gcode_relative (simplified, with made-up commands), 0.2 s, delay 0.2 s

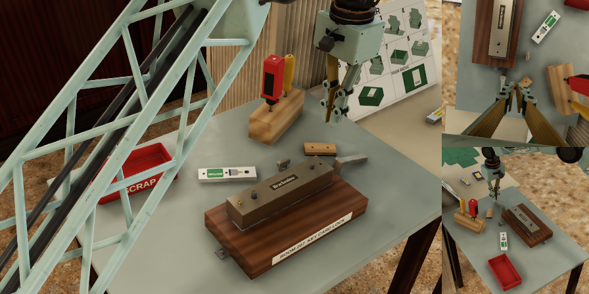R 948 461 145, -2 -1 -100, -3 100 -1, 7. Base. Camera 241 -161 778, 42 66 -63, 84 -54 0

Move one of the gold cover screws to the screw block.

G91 G1 X3.9 Y3.1 Z-35.4 A0.0 B0.0 C0.0 S0.5
